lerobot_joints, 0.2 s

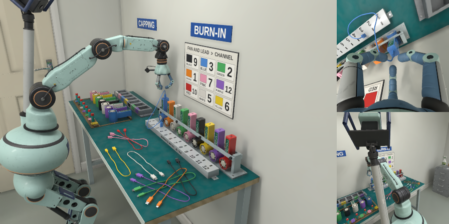R joints 3 40 47 -2 82 -33, 623 -46 221, 0 -5 -100, 86 50 -3, 26, tips 0 -21 133, 18 10 132, -18 11 133. Torso joints 208. Base. Camera -102 -1432 683, 45 82 -37, 88 -48 -1
{"j1.pos": 3.1, "j2.pos": 40.1, "j3.pos": 47.4, "j4.pos": -2.3, "j5.pos": 82.1, "j6.pos": -33.1, "grip.pos": 18, "thumb_x.pos": 0.0, "thumb_y.pos": -21.3, "thumb_z.pos": 132.7, "index_x.pos": 17.9, "index_y.pos": 10.1, "index_z.pos": 132.4, "middle_x.pos": -18.1, "middle_y.pos": 10.5, "middle_z.pos": 132.8, "t1.pos": 207.8, "forward.pos": 0.0, "left.pos": 0.0, "turn_left.pos": 0.0}

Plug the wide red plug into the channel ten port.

{"j1.pos": 2.8, "j2.pos": 29.2, "j3.pos": 63.4, "j4.pos": -2.4, "j5.pos": 77.2, "j6.pos": -32.5, "grip.pos": 18, "thumb_x.pos": 0.0, "thumb_y.pos": -21.2, "thumb_z.pos": 132.7, "index_x.pos": 18.1, "index_y.pos": 10.2, "index_z.pos": 132.5, "middle_x.pos": -18.6, "middle_y.pos": 11.0, "middle_z.pos": 132.4, "t1.pos": 207.8, "forward.pos": -0.1, "left.pos": -0.1, "turn_left.pos": 0.0}
